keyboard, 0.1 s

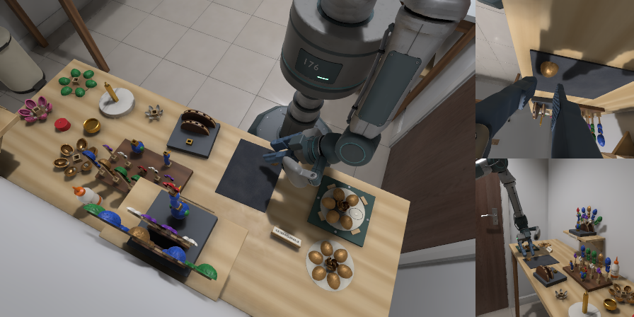R 107 654 332, -64 74 23, -43 -9 -90, 32. Base. Camera 699, 2 89 45, 100 -3 0

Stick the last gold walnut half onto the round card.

> f3
